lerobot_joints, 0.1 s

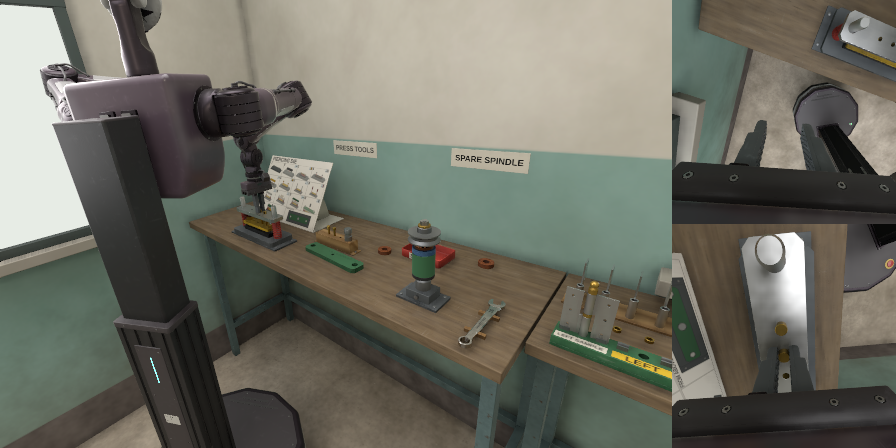R joints 94 7 -117 82 -64 7 105, 483 -5 128, 0 1 -100, -87 50 0, 11. L joints 131 55 -127 114 -80 20 -52, 441 273 316, 0 0 -100, -27 -96 0, 38. Torso joints 872. Base. Camera -684 -657 561, 89 26 -37, 25 -97 -8
{"right_j1.pos": 93.7, "right_j2.pos": 7.3, "right_j3.pos": -116.9, "right_j4.pos": 81.9, "right_j5.pos": -63.9, "right_j6.pos": 7.2, "right_j7.pos": 105.2, "right_grip.pos": 10, "left_j1.pos": 131.5, "left_j2.pos": 54.6, "left_j3.pos": -126.5, "left_j4.pos": 113.8, "left_j5.pos": -79.5, "left_j6.pos": 20.2, "left_j7.pos": -51.9, "left_grip.pos": 35, "t1.pos": 872.0, "forward.pos": 0.0, "left.pos": 0.0, "turn_left.pos": 0.0}

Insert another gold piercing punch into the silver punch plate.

{"right_j1.pos": 93.6, "right_j2.pos": 7.3, "right_j3.pos": -116.9, "right_j4.pos": 81.6, "right_j5.pos": -63.8, "right_j6.pos": 7.4, "right_j7.pos": 105.1, "right_grip.pos": 21, "left_j1.pos": 131.5, "left_j2.pos": 54.6, "left_j3.pos": -126.5, "left_j4.pos": 113.8, "left_j5.pos": -79.5, "left_j6.pos": 20.2, "left_j7.pos": -52.0, "left_grip.pos": 35, "t1.pos": 871.9, "forward.pos": -0.1, "left.pos": 0.1, "turn_left.pos": 0.0}
